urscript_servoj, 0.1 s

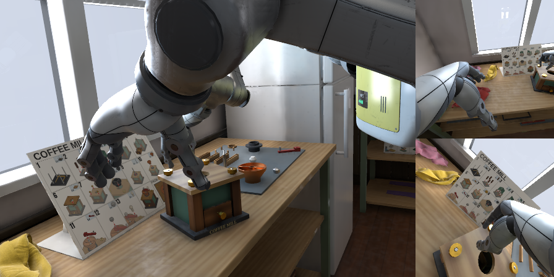R joints 104 48 -117 127 51 -72 133, 600 -118 188, 0 -1 -100, 94 -35 1, 20, tips 14 25 134, 17 76 135, 7 47 80, -11 44 71. L joints 23 79 0 105 110 -67 13, 582 419 342, -9 -50 -86, -94 33 -10, 104, tips 9 10 133, 25 -112 135, 6 -113 135, -11 -113 131. Torso joints 751. Base. Camera 514 845 473, 0 -97 -23, -100 2 -8
servoj([1.8129, 0.8366, -2.0505, 2.2224, 0.8838, -1.2579, 2.3299]) # right
rq_move(207) # right
set_thumb([0.014, 0.025, 0.134]) # right
set_index([0.017, 0.076, 0.135]) # right
set_middle([0.007, 0.047, 0.080]) # right
set_ring([-0.011, 0.044, 0.071]) # right
servoj([0.3931, 1.3869, 0.0070, 1.8312, 1.9214, -1.1776, 0.2185]) # left
rq_move(0) # left
set_thumb([0.009, 0.010, 0.133]) # left
set_index([0.025, -0.112, 0.135]) # left
set_middle([0.006, -0.113, 0.135]) # left
set_ring([-0.011, -0.113, 0.131]) # left
set_torso([0.751])
set_base([0.000, 0.000, 0.0000])

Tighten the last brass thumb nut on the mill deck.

servoj([1.8068, 0.8142, -2.0527, 2.2698, 0.7842, -1.2016, 2.2573]) # right
set_index([0.017, 0.076, 0.136]) # right
set_middle([0.006, 0.047, 0.080]) # right
servoj([0.3926, 1.3867, 0.0069, 1.8323, 1.9207, -1.1766, 0.2190]) # left
set_base([0.000, 0.000, -0.0004])
